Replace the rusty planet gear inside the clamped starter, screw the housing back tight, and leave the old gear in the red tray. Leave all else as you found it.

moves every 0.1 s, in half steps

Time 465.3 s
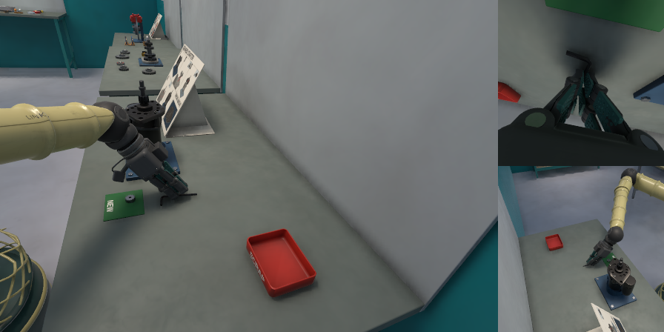C533 R462608387555582515474500597005e396528268

hold
hold
hold
hold
hold
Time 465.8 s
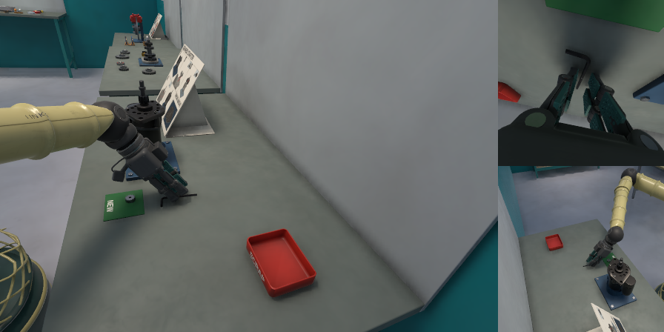C533 R462607387555582515474500597021e396528268

R497478503500500500490
R495452506
R488426511500502500500
R483410517499506501500
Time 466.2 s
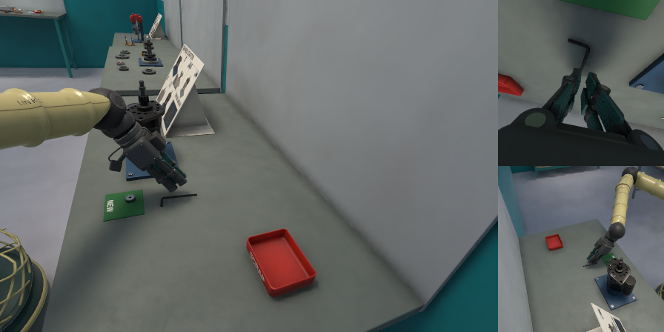C533 R461599388555582515474500597012e394525267

R477400523498514506500
R472398526496522510500e506446535
R466398529497526513500
R464398532498530514500
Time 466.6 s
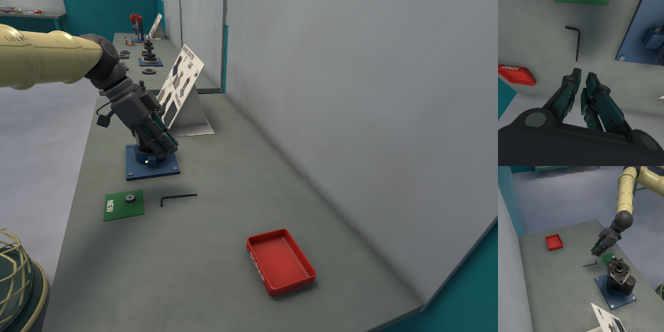C533 R455577393551586506488500599012e395513274

R461400535498532514500e506432559
R458402538498534514500e505434561
R457404539500536516500e502434564
R456404541501540517500e498434565
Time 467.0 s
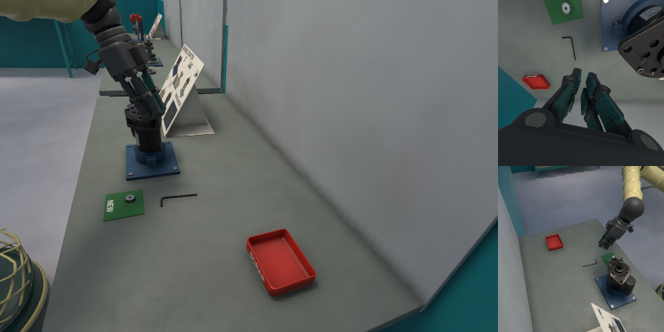C533 R446556401542591495513500599012e395499286

R453406544503542518500e497438567
R449410548505544518500e495442565
R446416551507548519500e493444566
R444422554510550519500e491450564
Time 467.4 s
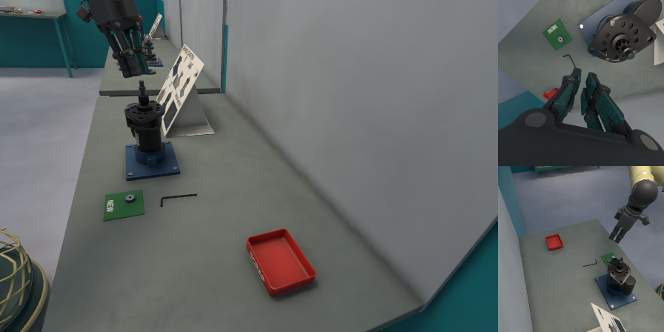C533 R435536411526596488545499589012e394486300

R440436562514556520500e492458557
R436456566515560522500e495468551
R442498566518558519500e502484540
R450544563518554516500e510502525
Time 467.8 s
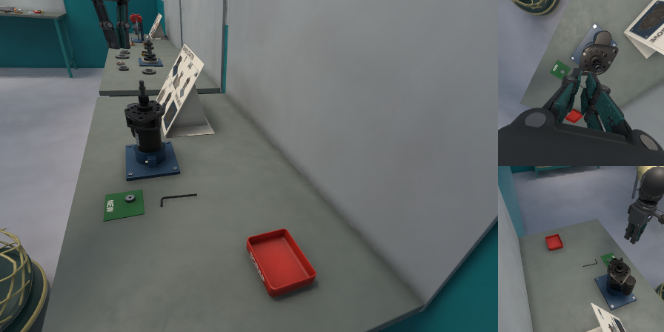C533 R422528424507600493578499563012e393479311

R466580547515540510500e516518515
R482598532510524506500e522530509
R491606522504512504500e525534508
R498602514e525534508
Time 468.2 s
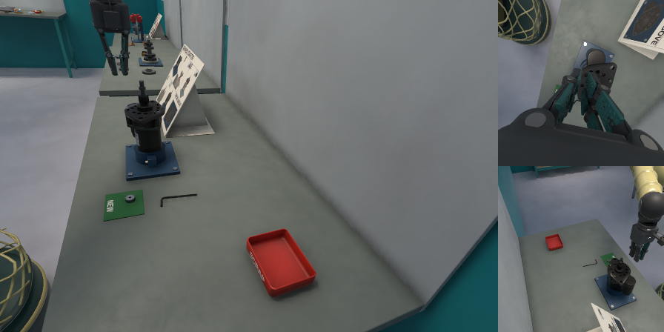C533 R417547432500600499589500545012e397484314

R501588508e522530506
R502570504e516524503
R501548501e510516501
R500532500e506512500
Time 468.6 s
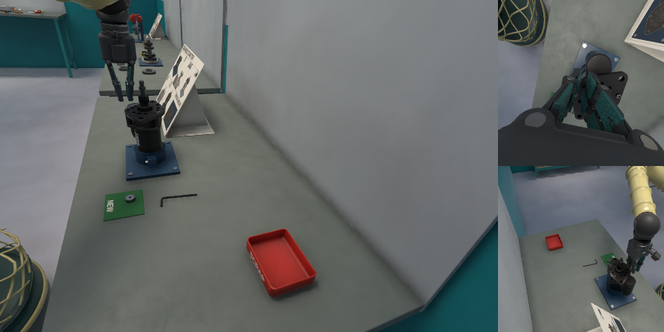C533 R417562433500600499589501545012e401489315

R499516501e504506498
hold
hold
hold
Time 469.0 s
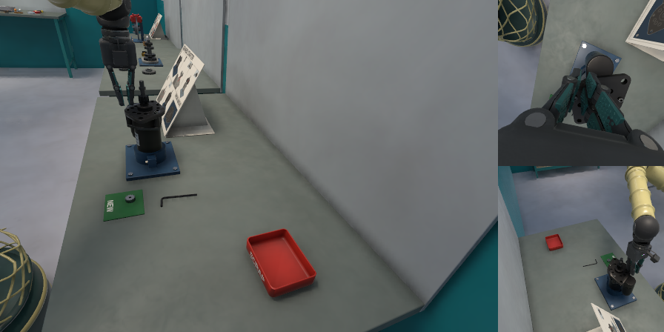C533 R417565433500600500589500545012e401490315

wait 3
R500502497
R500506494
R498508496
R499506499
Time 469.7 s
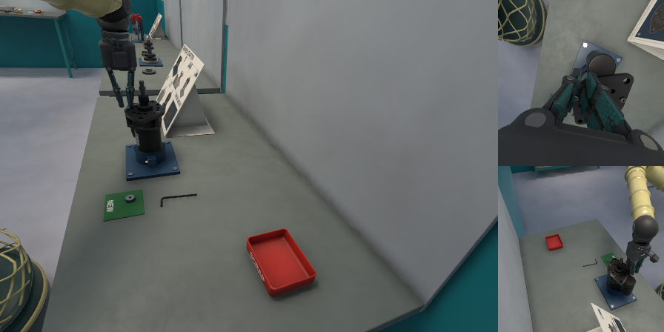C533 R417566432500600500589500545012e401490315

hold
R500500500
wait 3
R499502501
R499504501
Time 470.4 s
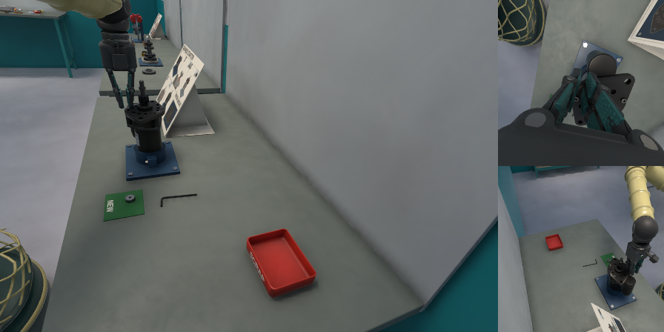C533 R417567432500600500589500545012e401491315

R500504500
R500504500
R500504500
R500500500
hold
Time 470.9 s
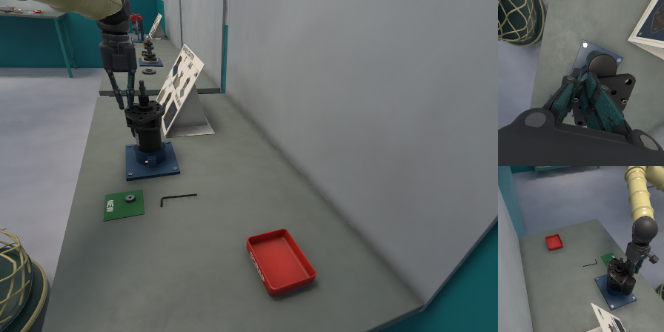C533 R417567432500600500589500545012e402491315

hold
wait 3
R501498496
R505498491
R512498489
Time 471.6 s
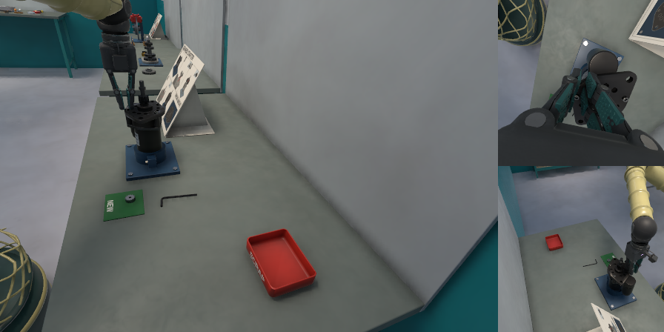C533 R418567431500600500589500545012e401491314

R515498489
R517500481
R522500469
R526500462
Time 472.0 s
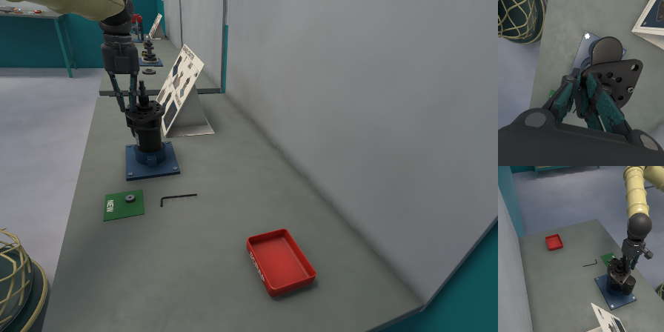C533 R422567426499600500589501545013e401492310

R525500463e498514463
R515502468
R506502476
R491500492
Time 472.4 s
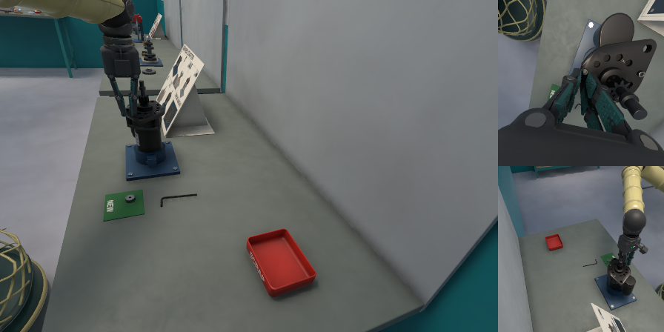C533 R424567420499600500589501545012e400494303

R481500507
R477498523
R474498533
R471498539
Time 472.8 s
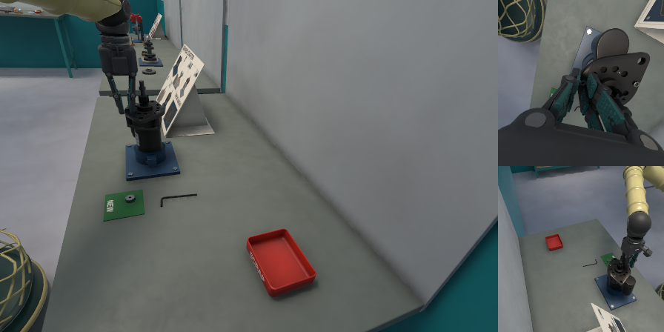C533 R420567425501600500589500545013e400492307

R472498537e506496532
R482498535
R490498526
R504498511
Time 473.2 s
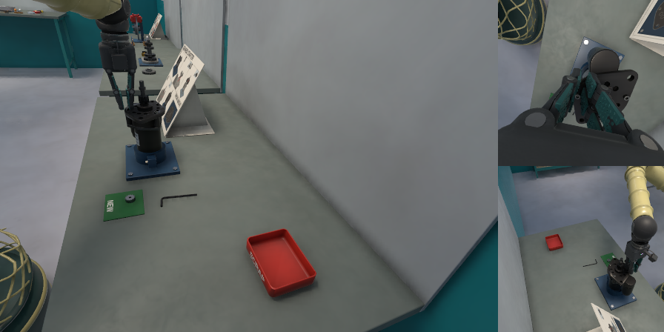C533 R418567431500600499589500545012e401491313

R515500495
R520500480
R524502467
R526502462
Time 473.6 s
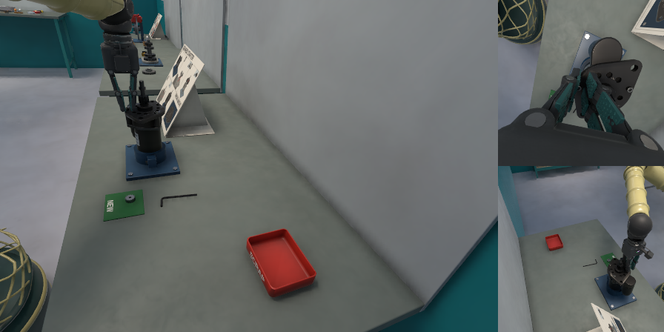C533 R421567426499600500589501545013e401491310

R526502462e498516460
R514502467
R507504474
R492502491
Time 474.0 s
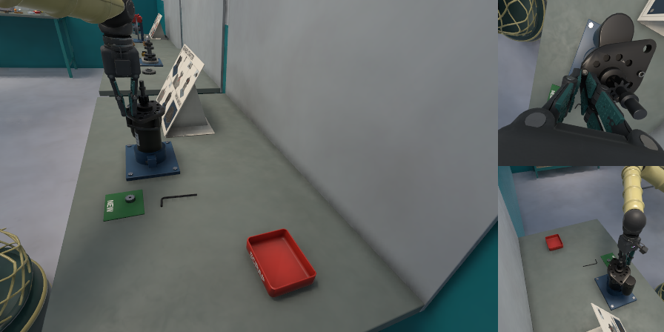C533 R424567420499600500589501545012e400494303

R481498507
R477498523
R474498533
R472498537
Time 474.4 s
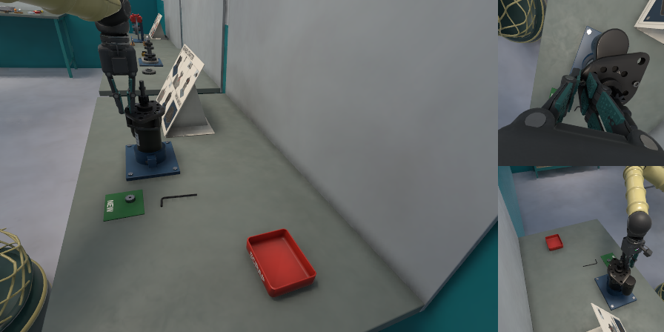C533 R420567425500600500589500545013e400492307

R472498537e506494532
R481498537e509500529
R490500526
R505498510
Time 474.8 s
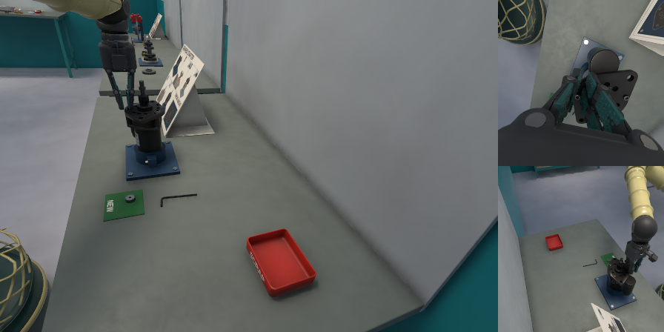C533 R418567431500600499589500545012e401491313

R515498495
R520500480
R524500467
R526500462
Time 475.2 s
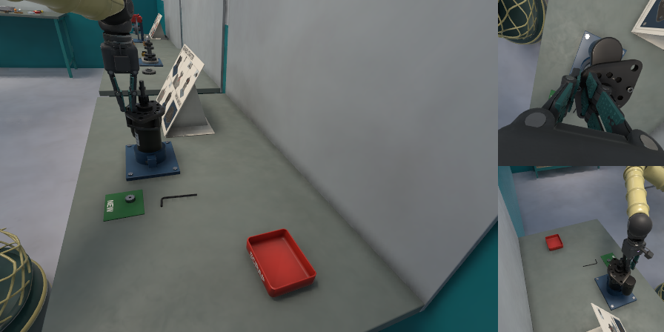C533 R421567426499600500589501545013e401492310

R525500463
R515500468e497512468
R507500474
R492500491
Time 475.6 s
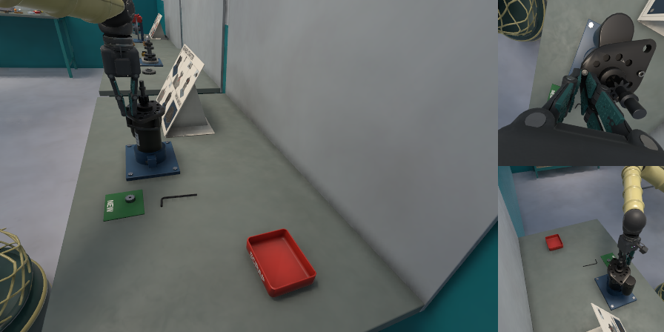C533 R424567420499600500589501545012e400494303

R481498507
R477498523
R474498533
R472498537
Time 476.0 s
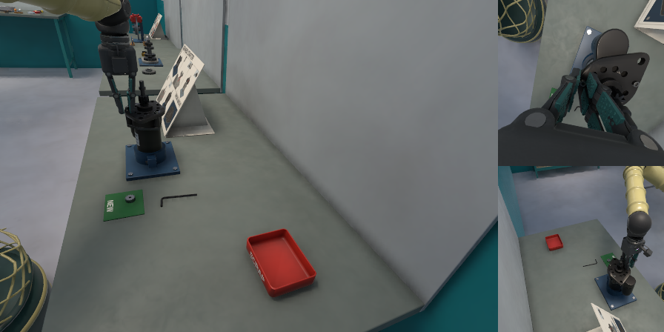C533 R420567425500600500589500545013e400492307

R474498538e506494532
R481498537e509500529
R488498529
R504498511
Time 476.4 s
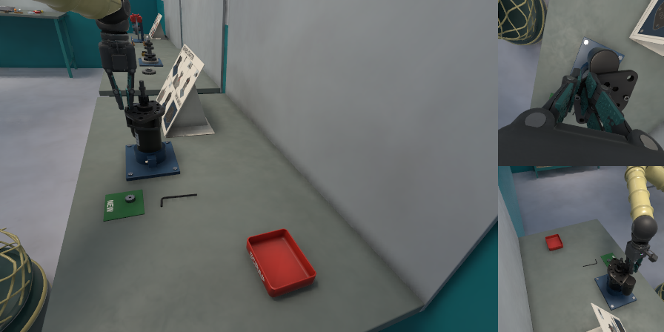C533 R418567431500600499589500545012e401491313

R515498495
R521500479
R524500467
R526500462
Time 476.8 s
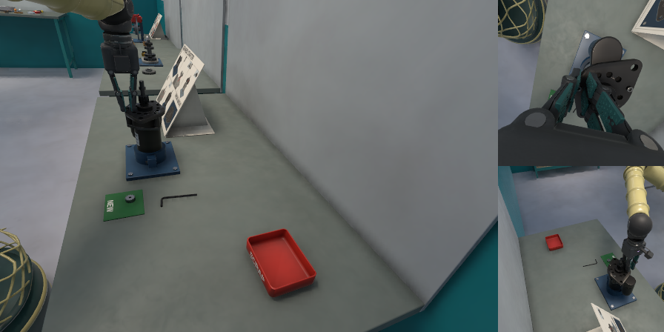C533 R422567426500600500589501545013e401492310

R525500463
R514500469e497514468
R503500479
R491500492
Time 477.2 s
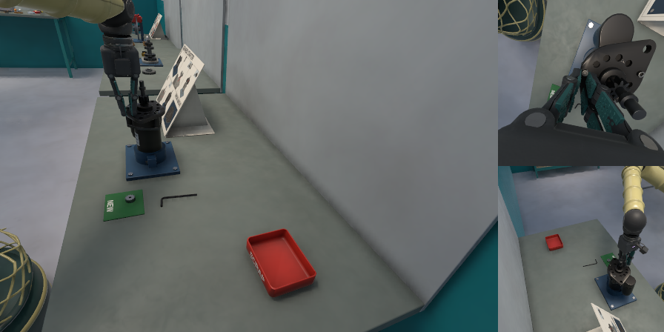C533 R424567420499600500589501545012e400494303

R482498505
R477500523
R475500534
R474498536
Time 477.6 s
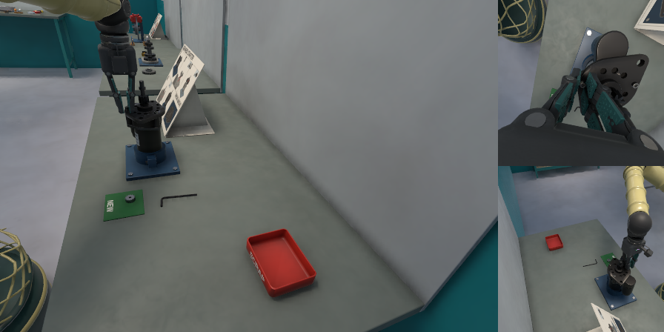C533 R420567425500600500589500545012e400492307

R477498535
R481498539e508496534
R485498535
R493496520
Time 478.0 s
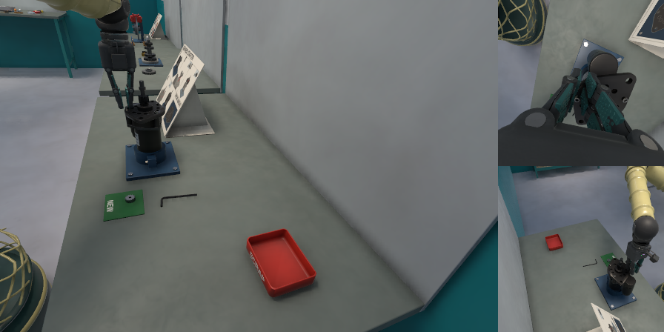C533 R417567432500600499589500545012e401490314

R499494510
R499494504
hold
hold
hold
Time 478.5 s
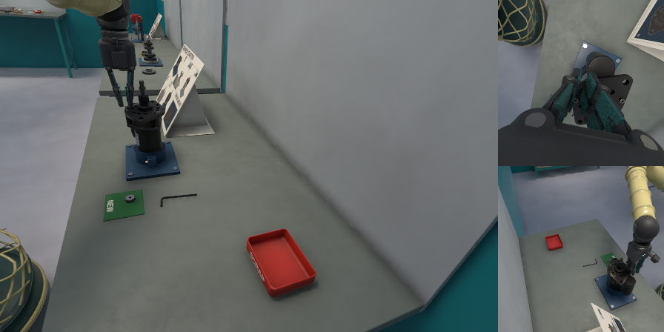C533 R417566433500600500589500545012e401490315

R501488514500490500500
R505476531500476500500
R523480550500460500500
R543492557500446500500e522522554
